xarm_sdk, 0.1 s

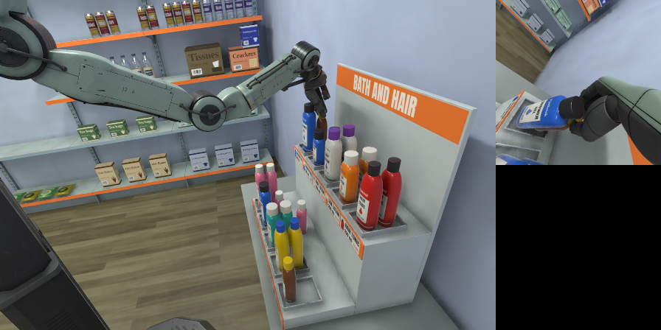R 833 -269 396, 21 -31 -93, 82 57 0, 16, tips 18 37 148, 31 73 150, 7 71 149, -13 49 75. Base. Camera -33 -722 748, 60 62 -50, 66 -74 -12
arm.set_servo_cartesian([833.5, -268.7, 396.5, -179.9, 21.8, 124.7])
arm.set_gripper_position(117)
arm.move_thumb(18.5, 37.2, 148.4)
arm.move_index(31.1, 73.0, 150.2)
arm.move_middle(7.5, 71.2, 149.4)
arm.move_ring(-13.3, 48.7, 75.5)
base.move(0.0, 0.0, 0.0)

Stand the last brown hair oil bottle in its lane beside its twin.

arm.set_servo_cartesian([833.6, -268.8, 396.3, -179.9, 21.8, 124.7])
arm.set_gripper_position(7)
arm.move_thumb(23.6, 73.5, 133.6)
arm.move_index(27.8, 53.1, 143.2)
arm.move_middle(6.9, 55.6, 142.4)
arm.move_ring(-13.3, 48.7, 73.1)
base.move(-0.2, 0.0, 0.0)
